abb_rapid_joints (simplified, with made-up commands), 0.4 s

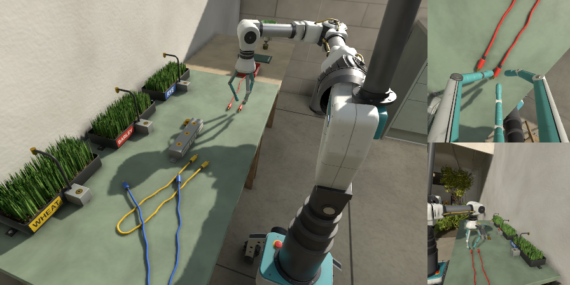R joints 130 87 -120 114 -88 93 23, 404 -406 53, 0 0 -100, -100 -5 0, 31, tips 0 -21 200, 19 11 200, -19 11 200. Torso joints 272. Base. Camera 175 612 666, 26 -72 -65, -94 -35 2
MoveAbsJ [129.8,87.5,-120.4,113.6,-87.8,92.7,22.8], v10, fine, tool0;
g_MoveTo 31.2;
Set_thumb [0.0,-21.4,199.8];
Set_index [19.1,11.3,199.8];
Set_middle [-19.4,11.2,199.7];
Set_torso [272.0];
Set_base [0.0,0.0,0.0];

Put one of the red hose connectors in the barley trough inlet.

MoveAbsJ [129.3,87.7,-120.6,113.8,-88.1,92.1,22.8], v20, fine, tool0;
g_MoveTo 30.3;
Set_thumb [0.0,-21.5,199.8];
Set_index [18.4,11.0,199.8];
Set_middle [-19.0,10.7,199.8];
Set_base [0.1,0.1,0.0];
